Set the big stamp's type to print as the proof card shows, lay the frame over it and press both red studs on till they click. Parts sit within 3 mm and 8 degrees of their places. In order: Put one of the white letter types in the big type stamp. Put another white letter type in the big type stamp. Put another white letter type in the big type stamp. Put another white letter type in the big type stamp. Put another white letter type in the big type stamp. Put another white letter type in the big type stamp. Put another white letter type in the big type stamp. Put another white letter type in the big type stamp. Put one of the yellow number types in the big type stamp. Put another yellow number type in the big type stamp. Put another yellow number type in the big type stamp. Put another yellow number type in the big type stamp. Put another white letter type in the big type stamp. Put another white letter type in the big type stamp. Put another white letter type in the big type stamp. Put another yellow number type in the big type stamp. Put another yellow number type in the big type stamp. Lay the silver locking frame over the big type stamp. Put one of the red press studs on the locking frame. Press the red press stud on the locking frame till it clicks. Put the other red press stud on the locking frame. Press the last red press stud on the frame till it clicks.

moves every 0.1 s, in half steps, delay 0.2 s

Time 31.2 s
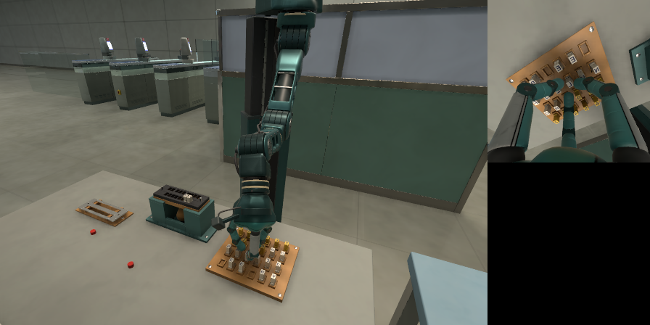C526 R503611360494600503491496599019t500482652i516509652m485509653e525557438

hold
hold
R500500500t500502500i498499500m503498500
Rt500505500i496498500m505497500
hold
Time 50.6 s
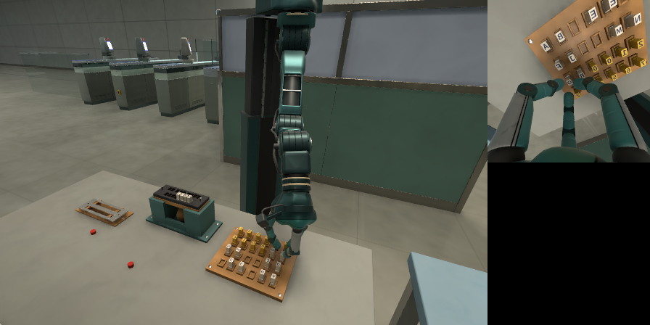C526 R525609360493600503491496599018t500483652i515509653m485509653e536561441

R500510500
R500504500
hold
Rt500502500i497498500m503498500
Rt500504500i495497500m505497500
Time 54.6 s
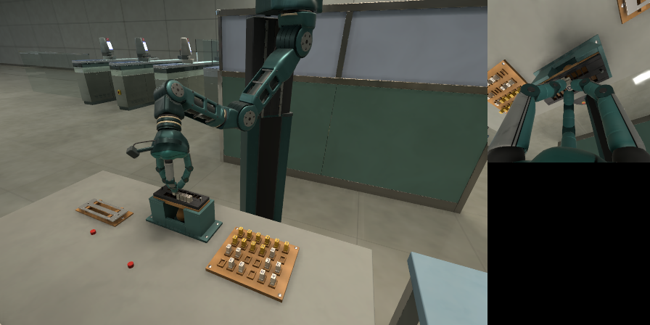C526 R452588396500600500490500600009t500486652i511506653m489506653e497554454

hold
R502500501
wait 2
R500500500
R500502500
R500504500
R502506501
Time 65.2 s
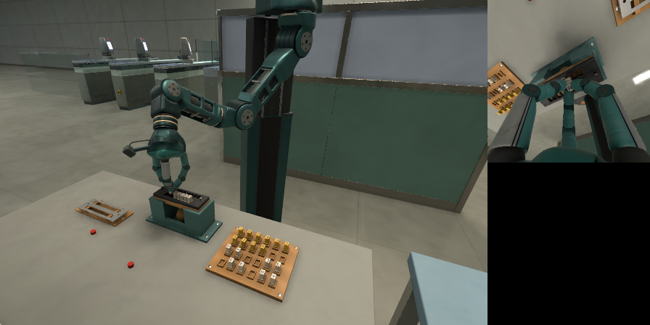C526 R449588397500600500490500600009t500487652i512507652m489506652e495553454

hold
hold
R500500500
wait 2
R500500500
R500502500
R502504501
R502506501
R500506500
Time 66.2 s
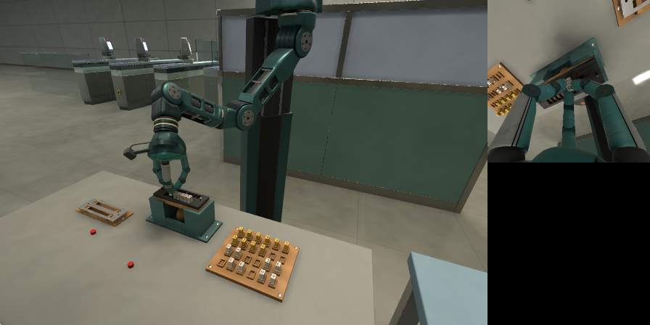C526 R449589397500600500490500600009t500487652i512507652m489506652e495554455

R500506500
R500506500
R500506500
hold
hold
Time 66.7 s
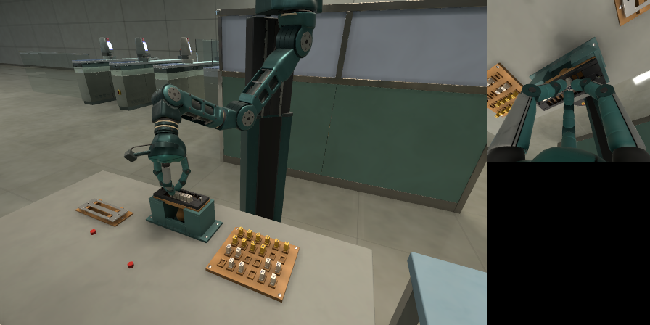C526 R450591397500600500490500600009t500487652i512507652m489506652e496554455

hold
Rt500503499i497498499
Rt500501500i499499500m501499500
Rt500499500i501500500m499500500
Rt500499500m499501500
Rt500498500i502501500m498501500
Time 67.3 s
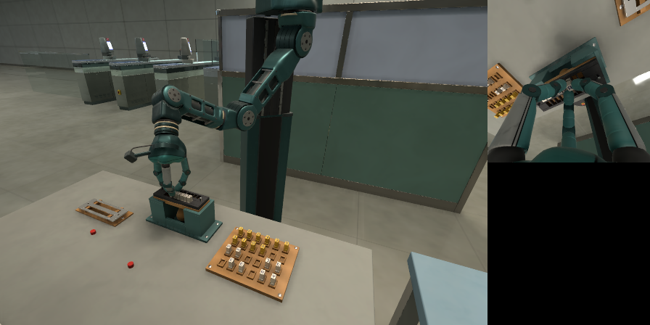C526 R450591397500600500490500600010t500486653i512507653m489506653e496554455

Rt500497500i502501500m497501500
Rt500497500i503501500m497502500
hold
hold
hold
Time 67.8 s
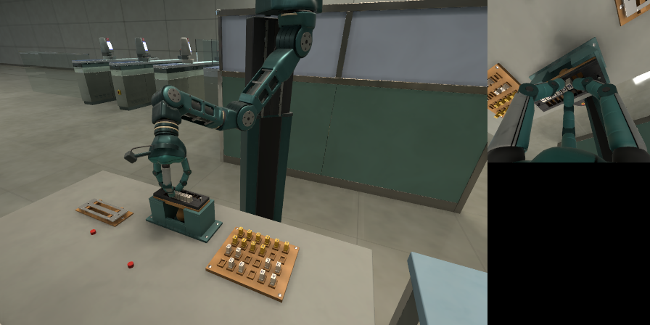C526 R449592397500600500490500600018t500483653i515509653m486508652e496554455

R500498500
R500494500
R500490500
R500484500
R502480501
R502486501
hold
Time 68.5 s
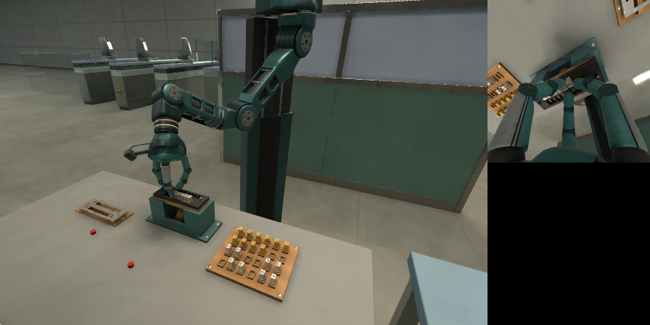C526 R449589397500600500491500600019t500482653i516509653m485509652e495554454

hold
hold
R511500491
R526500480
R544500468
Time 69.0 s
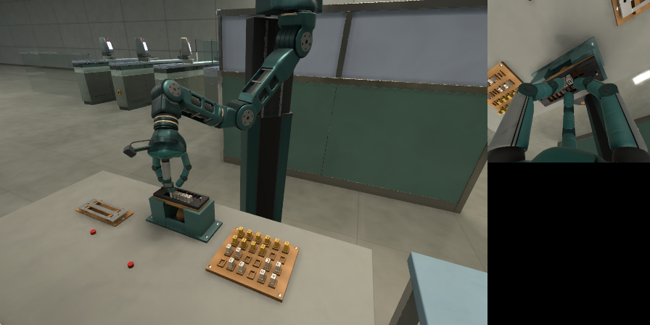C526 R450588396500600500490500600019t500482653i516509653m485509652e496553454

R557500457501500502500
R570500447
R583502440501500502500
R583508438501500504500
R581518439501500504500
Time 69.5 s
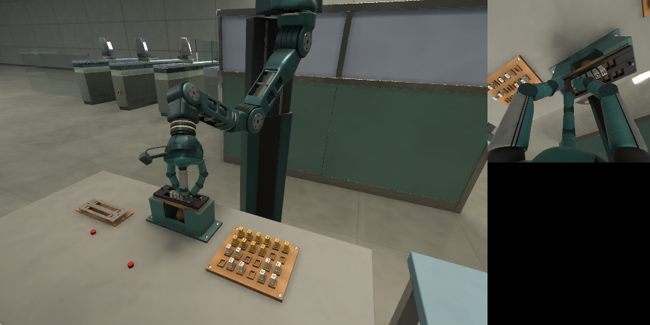C526 R465588385498600501490499600019t500482653i516509653m485509652e502555450

R575532444501500502500
R569544450501500502500
R557548459501500502500
R544546468
R531538477499500502500
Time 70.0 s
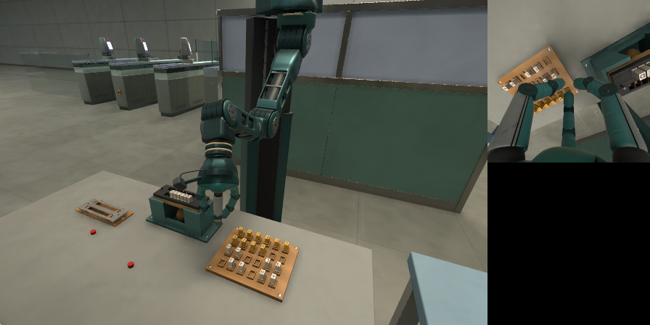C526 R487597369495600503490496599019t500482653i516509653m485509652e516557442

R521530485
R510516492
hold
hold
hold
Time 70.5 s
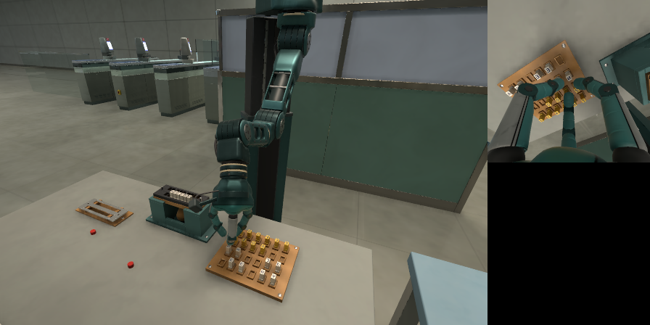C526 R492604365494600503491496599019t500482653i516509653m485509652e519557441

R500510500
R500520500
R500526500
R500526500
R500524500
R500522500
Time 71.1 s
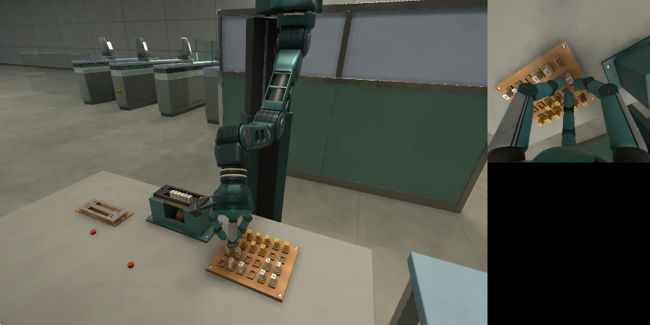C526 R491608365494600503490496599019t500482653i516509653m485509652e520558441

R500516500
R500510500
R500504500
hold
Rt500504500i497498500m502499500
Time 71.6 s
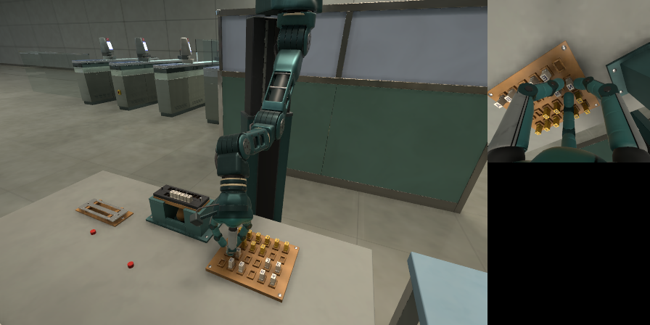C526 R491613365494600503490496599019t500482653i516509653m485509652e520558442

Rt500506500i495497500m504497500
Rt500506500
Rt500506500i495497500m505497500
Rt500501499i499499499m502499500
Rt500504497i494496496m504497497
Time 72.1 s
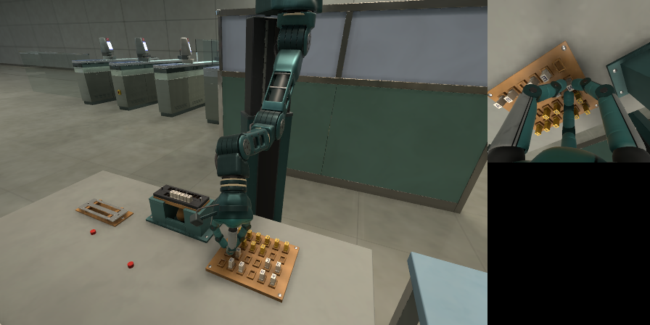C526 R491613365494600503490496599011t500487653i512507653m488507653e520558442

hold
hold
Ri495497498
Rt500504499
hold
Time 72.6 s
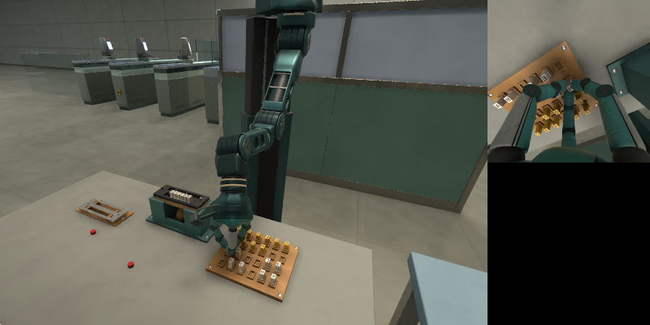C526 R491613365494600503490496599009t500488652i512507653m489506652e520558442

R500498500
R500486500
R499470502
R492454506
R485444510
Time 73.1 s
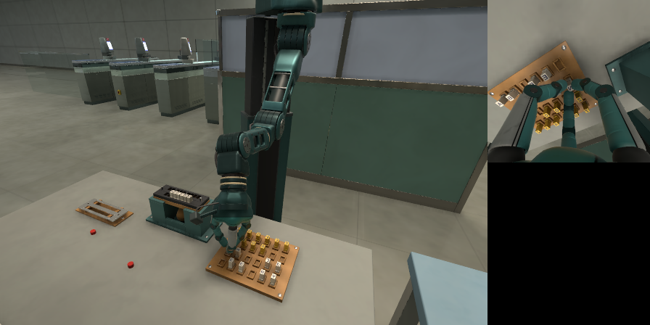C526 R491609366494600503490497599009t500488653i512507653m489506652e520558442

R477432517
R468424525501500498500
R456428532499500498500
R446440539499500498500
R438454543499500496500
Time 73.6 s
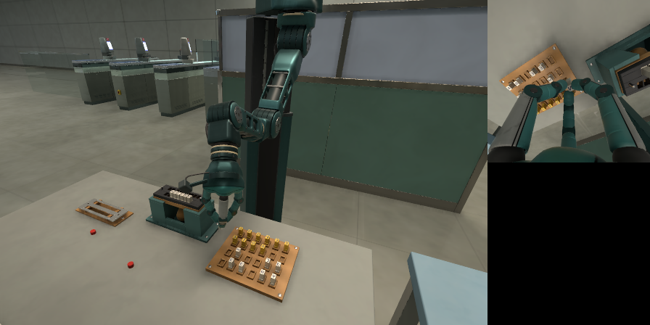C526 R485593370494600502490497599009t500488653i512507653m489506652e516557442

R433466548
R430478551501500496500
R428488553
R423496556501500498500
R423500556499500498500
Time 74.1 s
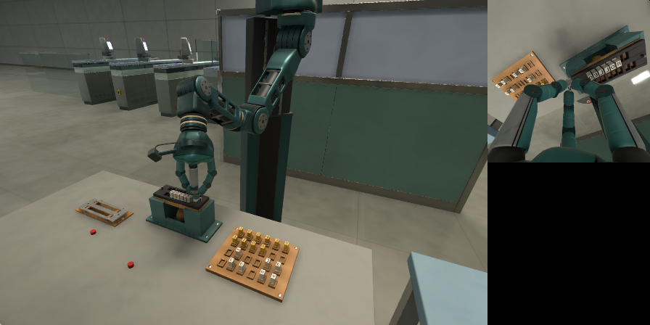C526 R465583384498600501490499600009t500488653i512507653m489506652e503554447

R433502550499500498500
R445504541
R461510531501500498500
R472512519
R485516508
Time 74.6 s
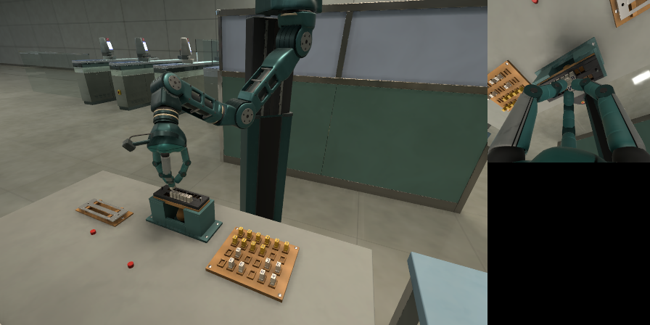C526 R449584396500600500490500600009t500488653i512507653m489506652e495552453

R495518503
R502516501
R502512501
R500510500
R500508500
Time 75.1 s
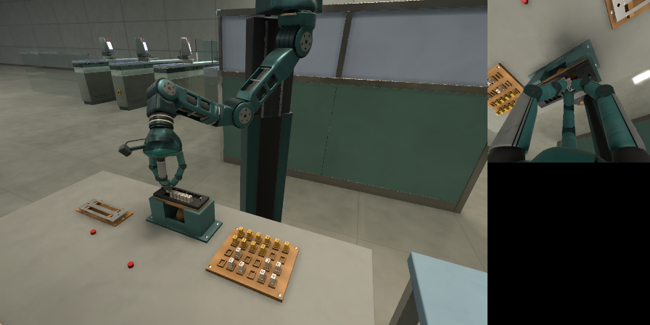C526 R447588398500600501490499600009t500488653i512507653m489506652e493552455

Rt500504498i494496497m503499499
hold
hold
hold
R501502498
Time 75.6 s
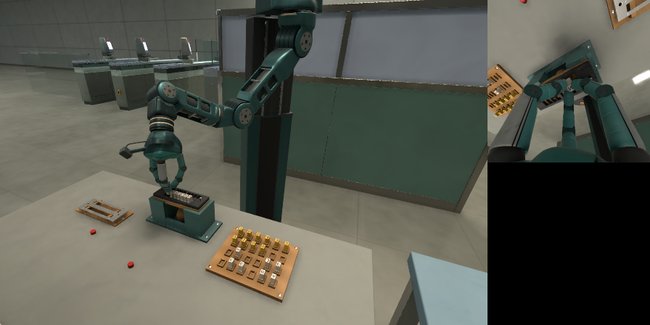C526 R447589398500600501490499600009t500488653i512507653m489507652e493552455

R501506498
R500506500
R500506500
R500506500
hold
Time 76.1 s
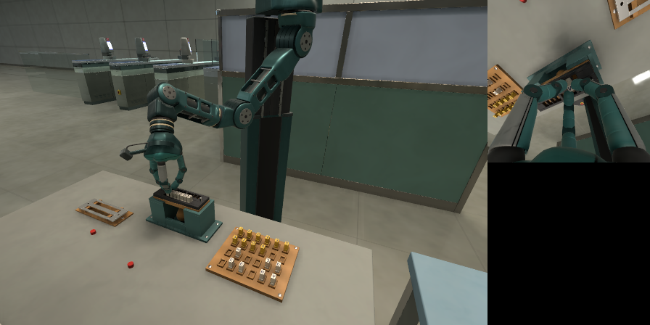C526 R447590398500600501490499600009t500488653i512507653m489507652e494552455

R500504500
hold
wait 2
Rt500502499i497498498m502499499
Rt500501500i499500500m501500500
Rt500499500i501501500m499501500
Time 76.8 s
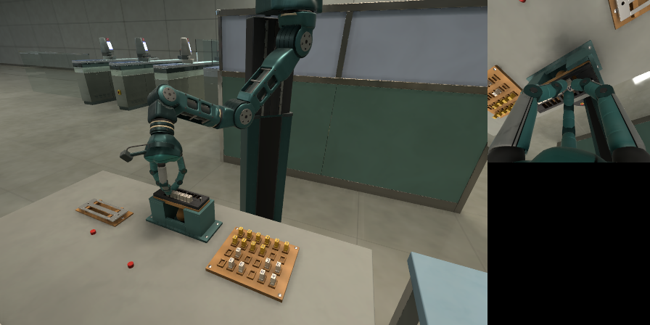C526 R447591398500600501490499600009t500488653i512507653m488507652e494553455

Rt500498500i501501500m498501500
Rt500497500i502501500m497501500
Rt500497500i502501500m497502500
Rt500496500i503502500m497502500
Ri502501499m499501500
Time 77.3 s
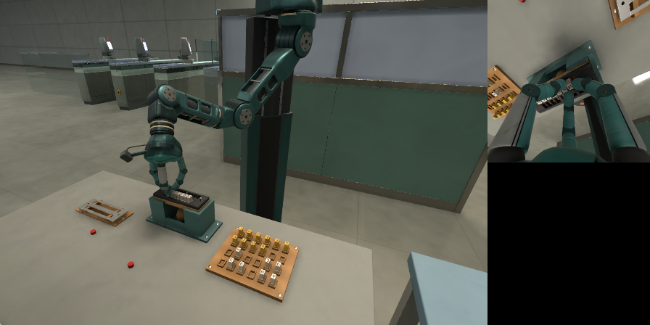C526 R447591398500600501490499600014t500485653i514508653m486508652e494553455

hold
hold
R500496500
R500492500
R500486500
R500482500
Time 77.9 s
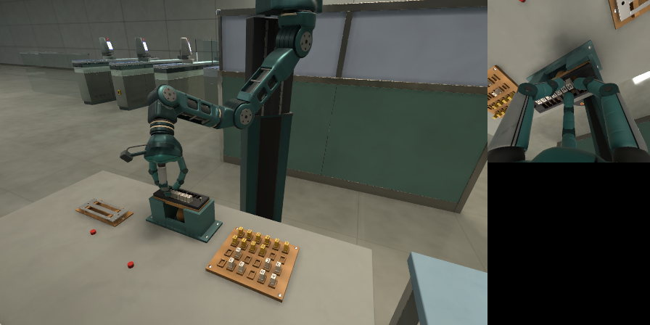C526 R447591398500600501490499600019t500482653i516509652m485509652e494553455

R500484500i499500500
R502492501
hold
hold
R500500500
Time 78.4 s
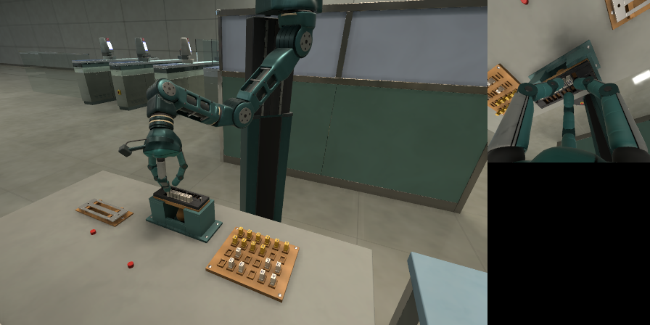C526 R447588398500600501490499600019t500482653i515509652m485509652e493552454

R505500495
R516498486
R530500473499500502500
R542500460
R555500449501500502500
R569500438
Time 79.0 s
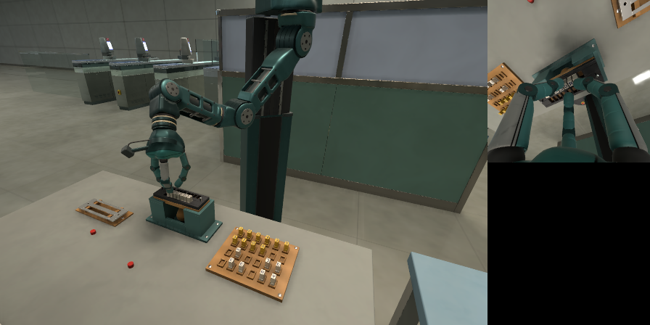C526 R451588393499600500490500600019t500482653i515509652m485509652e497553452

R575502431501500502500
R577506430
R575512431501500504500
R572522434
R569532436499500502500
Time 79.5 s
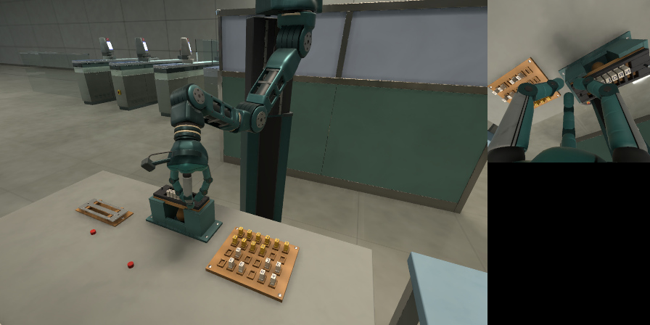C526 R470589376497600502490498600019t500482653i515509652m485509652e508552442

R566540439499500502500
R560544446499500504500
R552542454
R539534463499500502500
R528526474
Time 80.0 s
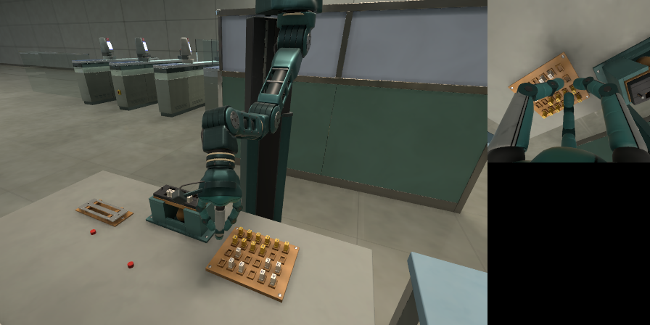C526 R488599360494600503490497599019t500482653i515509652m485509652e517550435

R517516484
hold
hold
R499500502500500500500
hold
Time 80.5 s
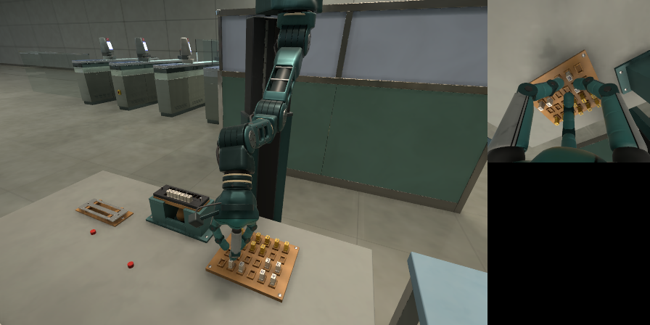C526 R494604354494600503490497599019t500482653i515509652m485509652e519548432

R502506501
R502516501
R499524502
R499526502
R500524500
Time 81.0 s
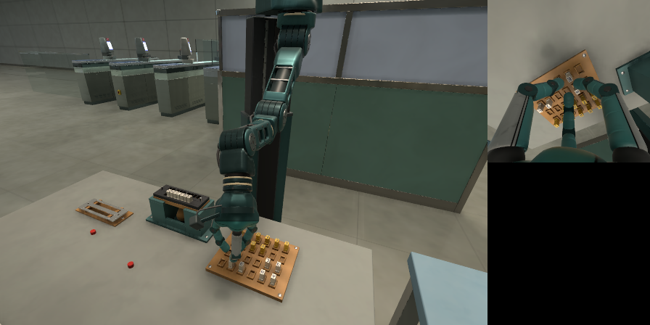C526 R494606355494600503490497599019t500482653i515509652m485509652e519548432

R500522500
R500518500
R500514500
hold
hold
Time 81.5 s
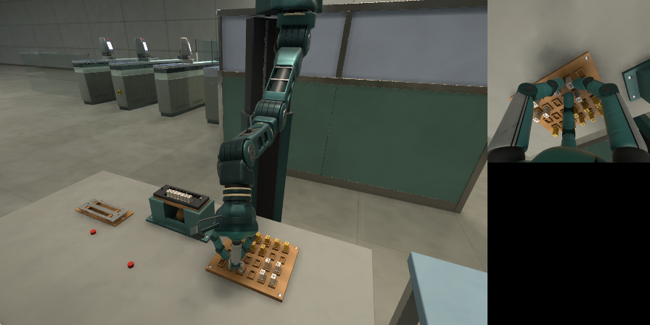C526 R494613355494600503490496599019t500482653i515509652m485509652e519548432

R500500500t500504499i498499500m502499500
Rt500506499i496498500m504498500
Rt500506500m504498500
Rt500504500i496498500m504497500
Rt500499500i499500500m505497500
Rm505497500
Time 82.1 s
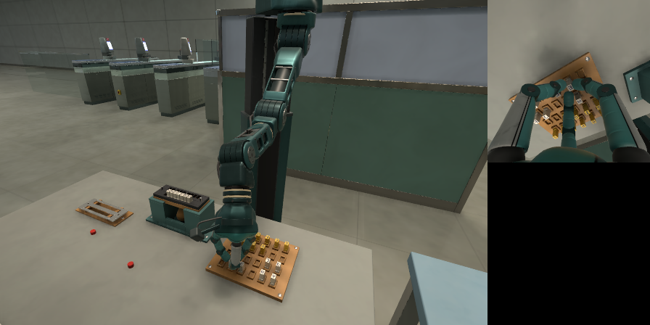C526 R494613355494600503490497599011t500487653i513507653m488507653e519548432

Rt500505498i495497497m503498497
Rm503498497
hold
Rm504498498
hold
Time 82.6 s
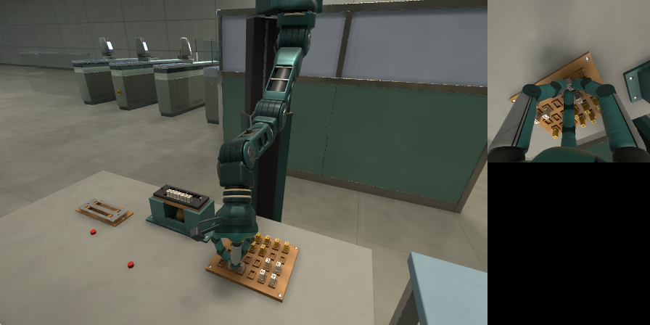C526 R494613355494600503490497599009t500488652i513507653m490506652e519548432

hold
R500486500
R499470502
R492456508
R481446518
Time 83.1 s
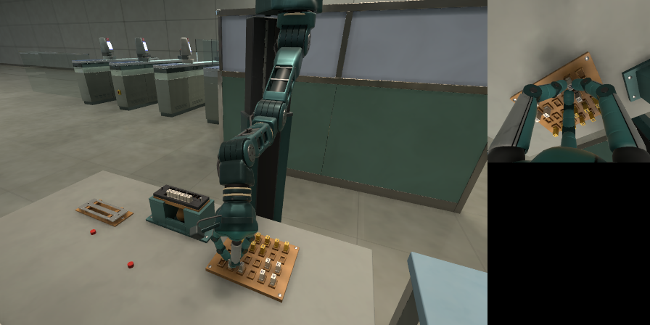C526 R494609355494600503490497599009t500488653i513507653m490506652e519548432

R467434528
R458428538501500498500i494498497m503499498
R445434549499500496500i494498497
R434442559i494498498m503499499
R429452564501500496500i494498498m503499499
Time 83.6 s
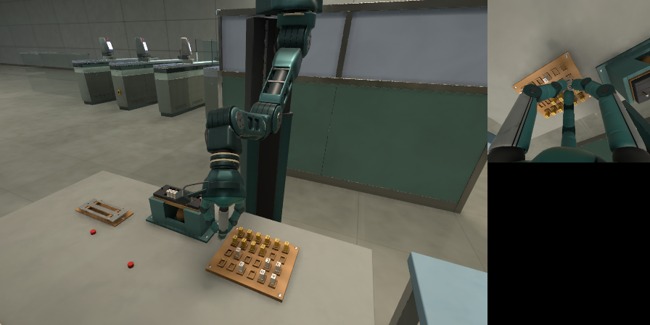C526 R486594362494600502490498600009t500488653i513507653m490506652e516551436

R426462567i494498498m503499499
R423474568501500498500i494498497m504499498
R423484570499500498500i493498497m504499498
R420492572499500496500i493499497m504499498
R420498572i494499497m503499498
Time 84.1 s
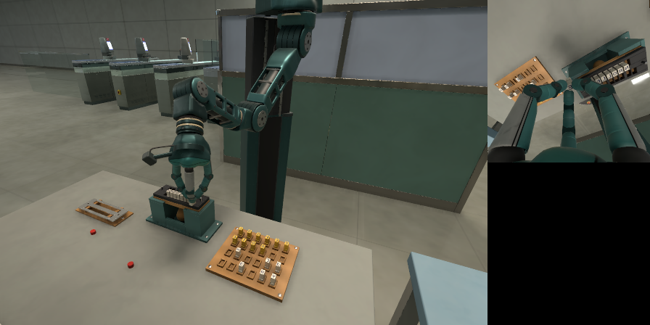C526 R464583382497600501490499600009t500488653i512507653m490506652e502552446

R431502564501500498500i493499497
R442506553501500498500i493499497
R458508538501500498500i494499498m503499499
R470512525i494499498m503499499
R484516512i493499498m503499499
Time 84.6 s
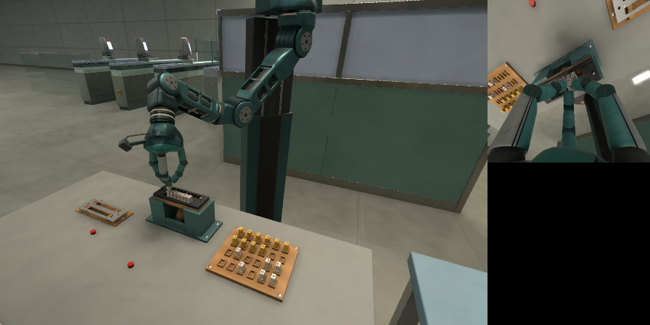C526 R447584397500600500490500600009t500488653i513507652m490506652e493551453

R496518505i493499497m504499498
R501518502i493499497m504499498
R500514500i493499497m504499498
R501508498i494499497m503499499
R500506500i494499497m503499499
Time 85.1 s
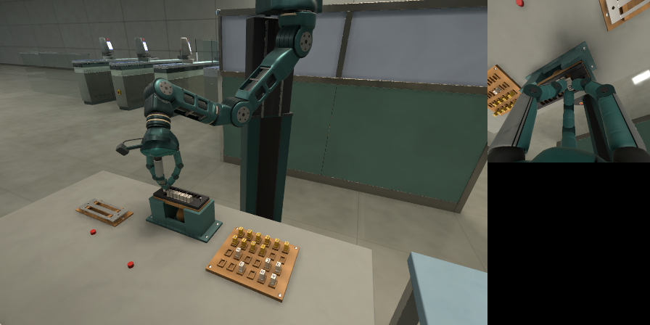C526 R444588399500600501490499600008t500488653i512507653m490506652e492551455

R500504500i493499497
Ri493499497m504499498
Ri494499498m504499498
Ri494499498m504499498
R500500500498498499500i494499498m503499499
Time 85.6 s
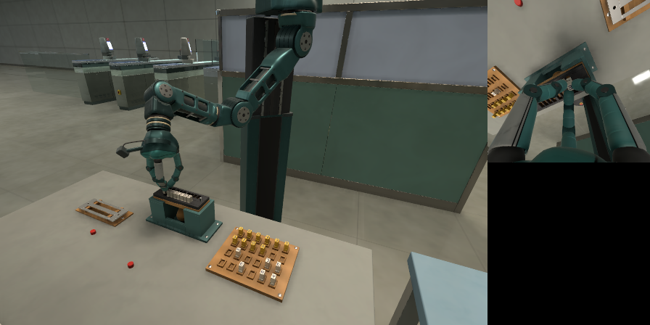C526 R444589399500600501490499600009t500488653i513507652m490506652e492551455

R500500500498492499500i493499498m503499499
R500500500500484500500i493499497
Ri493499497m504499498
R500498500500496500500i493499497m504499498
Ri494499497m504499498
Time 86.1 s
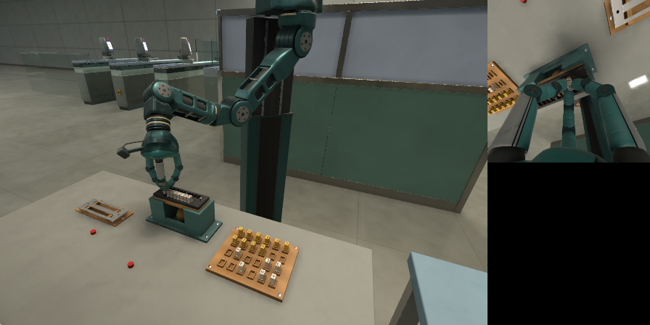C526 R444589399500600500483500598009t500488653i512507653m490506652e491550455

Ri494499497m503499498
Ri494499497
R500502500502500494500i494499498m503499499
R498502499503500490500i494499498m503499499
R496502499501500488500i494499498m503499499
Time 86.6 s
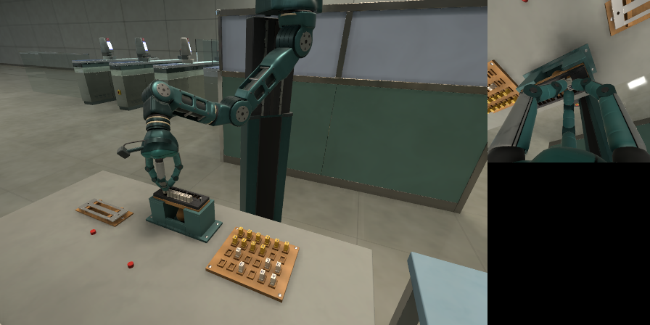C526 R444589399500600500482500598009t500488653i513507652m490506652e491550455

R498502499501500488500i493499497m504499498
Ri493499497m504499498
R500502500i493499497m504499498
Ri494499498m503499499
R500504500i494499498m503499499
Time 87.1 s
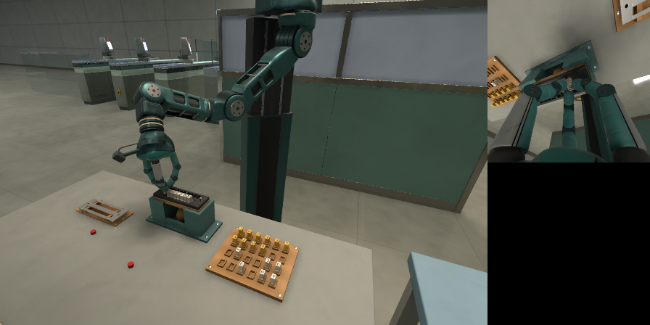C526 R444590399509600502482500598008t500488653i513507652m490506652e487546454

Ri494499498m503499499
R498500499i493499497m504499498
R498500499i493499497m504499498
R498500499i493499497m504499498
R498500499i494499498m503499499
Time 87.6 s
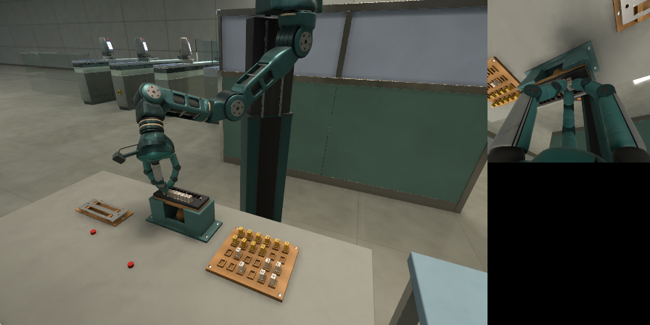C526 R444590399509600502482500598009t500488653i513507652m490506652e487546454

Ri494499498m503499499
R500502500499500504500i494499498m503499499
R504502501498500508500i493499497m504499498
R508504502499500512500i493499497m503500499
R508506502499500512500i493499497m502500499
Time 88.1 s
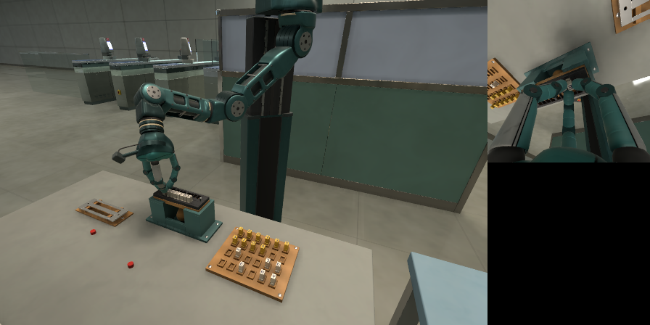C526 R443591399506600501482500598008t500488653i513507653m490506652e488547455

R506506500500500508500i493499497
Ri493499497
Ri493499497m501500500
Ri493499497
Ri493499497
